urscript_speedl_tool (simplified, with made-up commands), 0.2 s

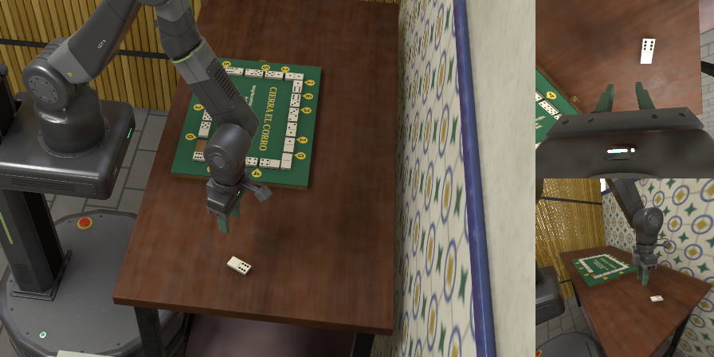R -65 1290 1015, 0 100 1, -45 1 -90, 38. Base. Camera 1373, 1 75 66, 100 -1 0

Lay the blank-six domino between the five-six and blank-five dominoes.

speedl(in_tool([0.136, 0.138, 0.052, -0.02, -0.02, 0.27]), a=5)
rq_move(166)
set_base([0.000, 0.000, 0.00])
